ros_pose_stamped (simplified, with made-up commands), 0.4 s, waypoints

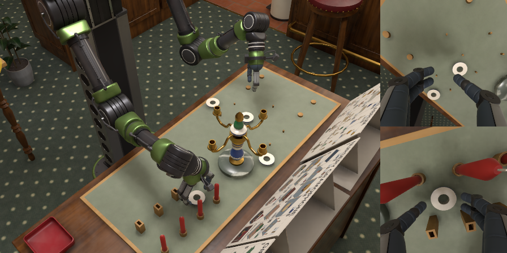R 665 -224 48, 0 -2 -100, -11 -99 2, 65, tips 0 -42 145, 12 41 147, -12 40 147. L 524 249 144, 0 0 -100, 71 -71 0, 37, tips 0 28 146, 12 -26 147, -12 -26 146. Base. Camera 1182 -725 1112, -50 48 -72, 72 70 -4
right_pose: {position: {x: 0.6653, y: -0.2244, z: 0.0483}, orientation: {x: 0.998, y: -0.056, z: 0.000, w: 0.009}}
right_gripper: {position: 0.0653}
right_thumb: {thumb_x: 0.0000, thumb_y: -0.0419, thumb_z: 0.1449}
right_index: {index_x: 0.0115, index_y: 0.0405, index_z: 0.1465}
right_middle: {middle_x: -0.0115, middle_y: 0.0405, middle_z: 0.1465}
left_pose: {position: {x: 0.5243, y: 0.2492, z: 0.1443}, orientation: {x: -0.924, y: -0.382, z: 0.000, w: 0.000}}
left_gripper: {position: 0.0367}
left_thumb: {thumb_x: 0.0000, thumb_y: 0.0276, thumb_z: 0.1459}
left_index: {index_x: 0.0115, index_y: -0.0262, index_z: 0.1467}
left_middle: {middle_x: -0.0115, middle_y: -0.0261, middle_z: 0.1464}
base: {forward: 0.0000, left: 0.0000, turn_left: 0.000}

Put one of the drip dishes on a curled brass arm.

right_pose: {position: {x: 0.6655, y: -0.2248, z: 0.0280}, orientation: {x: 0.998, y: -0.056, z: 0.000, w: 0.009}}
right_gripper: {position: 0.0656}
right_thumb: {thumb_x: 0.0000, thumb_y: -0.0421, thumb_z: 0.1449}
right_index: {index_x: 0.0115, index_y: 0.0409, index_z: 0.1465}
right_middle: {middle_x: -0.0115, middle_y: 0.0408, middle_z: 0.1465}
left_pose: {position: {x: 0.5242, y: 0.2491, z: 0.1440}, orientation: {x: -0.924, y: -0.383, z: 0.000, w: 0.000}}
left_gripper: {position: 0.0366}
left_index: {index_x: 0.0115, index_y: -0.0266, index_z: 0.1466}
left_middle: {middle_x: -0.0115, middle_y: -0.0259, middle_z: 0.1464}
